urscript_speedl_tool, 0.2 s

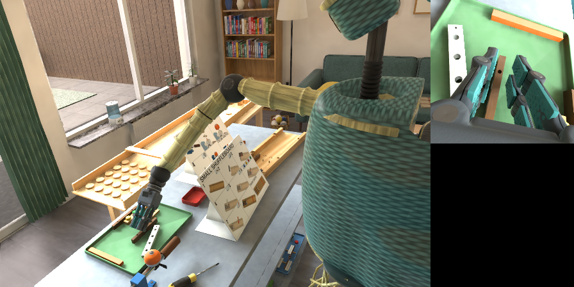R -387 866 1047, -39 63 -67, -87 0 50, 24. Base. Camera 928, -4 44 90, 100 8 0

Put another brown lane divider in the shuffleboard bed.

speedl(in_tool([-0.018, 0.001, 0.014, 0.00, 0.00, 0.00]), a=5)
rq_move(201)
set_base([0.000, 0.000, 0.00])
